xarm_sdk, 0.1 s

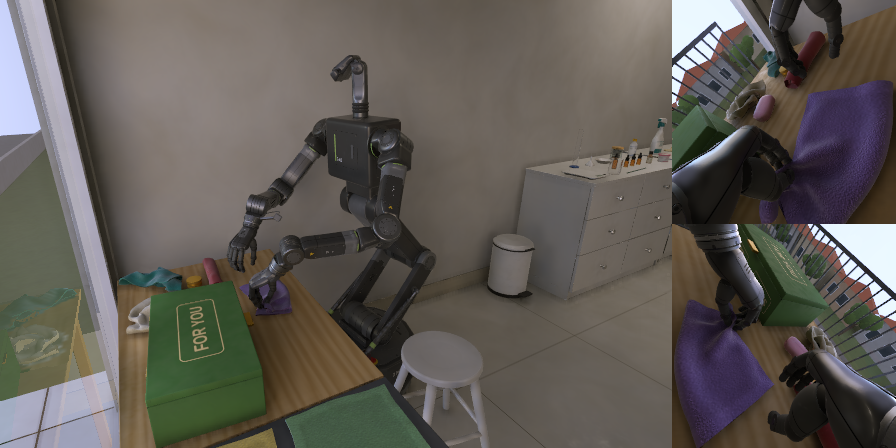R 533 23 780, 0 0 -100, 89 46 0, 43, tips 15 18 124, 21 76 125, 4 76 125, -13 77 122, -28 79 109. L 554 204 728, 0 0 -100, -73 68 0, 1, tips 17 -42 123, 22 -59 125, 4 -57 125, -13 -52 122, -27 -54 109. Base. Camera 1001 1274 1419, -53 -77 -35, -82 57 -1
right.set_servo_cartesian([533.5, 22.6, 779.5, 179.8, -0.1, 117.3])
right.set_gripper_position(384)
right.move_thumb(14.9, 17.6, 123.9)
right.move_index(21.0, 76.0, 124.9)
right.move_middle(3.9, 76.0, 125.1)
right.move_ring(-12.8, 76.6, 121.8)
right.move_little(-27.7, 78.9, 109.1)
left.set_servo_cartesian([554.2, 204.0, 728.1, 179.9, -0.1, -132.8])
left.set_gripper_position(12)
left.move_thumb(17.2, -41.6, 122.7)
left.move_index(21.7, -58.9, 125.5)
left.move_middle(4.3, -57.2, 125.0)
left.move_ring(-13.0, -52.2, 122.0)
left.move_little(-27.1, -53.7, 109.2)
base.move(0.0, 0.0, 0.0)

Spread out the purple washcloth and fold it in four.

right.set_servo_cartesian([531.9, 20.2, 782.3, 179.9, 0.0, 118.8])
right.set_gripper_position(414)
right.move_thumb(14.9, 15.6, 123.9)
right.move_index(20.9, 77.5, 124.9)
right.move_middle(4.0, 76.4, 125.1)
right.move_ring(-12.8, 78.3, 121.8)
right.move_little(-27.7, 80.2, 109.0)
left.set_servo_cartesian([556.1, 204.0, 725.0, 179.9, 0.0, -132.7])
left.set_gripper_position(0)
left.move_thumb(16.2, -50.6, 119.7)
left.move_index(20.7, -49.9, 123.5)
left.move_middle(4.4, -54.2, 124.0)
left.move_ring(-13.0, -55.2, 122.0)
left.move_little(-28.1, -57.7, 109.2)
